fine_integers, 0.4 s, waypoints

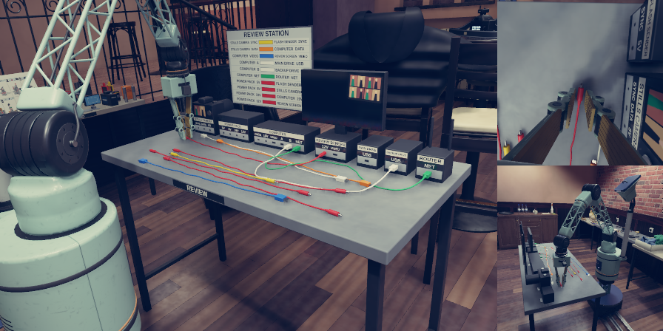R 723 413 26, 0 0 -100, 99 -13 0, 21. Base. Camera -251 -874 466, 67 65 -36, 67 -74 -8
72300,41251,2597,-23616,-20688,-9,2072,0,0,0

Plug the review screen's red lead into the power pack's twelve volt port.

72278,41286,2575,-23556,-20804,7,0,-5,47,0
